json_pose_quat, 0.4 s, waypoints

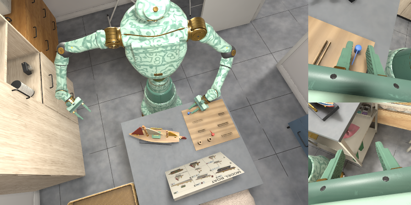R 354 -534 193, 55 56 -62, 71 -70 0, 62. L 350 223 66, 31 -71 -63, -92 -39 0, 28. Base. Camera 803 7 1414, -37 -4 -93, 7 100 -7
{"right": {"position": [0.354, -0.534, 0.193], "rotation": [0.168, -0.829, -0.346, -0.405], "gripper": 0.062}, "left": {"position": [0.350, 0.223, 0.066], "rotation": [0.237, 0.753, -0.497, 0.359], "gripper": 0.028}, "base": [0.000, 0.000, 0.000]}

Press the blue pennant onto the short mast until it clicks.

{"right": {"position": [0.354, -0.534, 0.192], "rotation": [0.167, -0.830, -0.346, -0.404]}, "left": {"position": [0.356, 0.202, 0.024], "rotation": [0.238, 0.752, -0.500, 0.358]}}
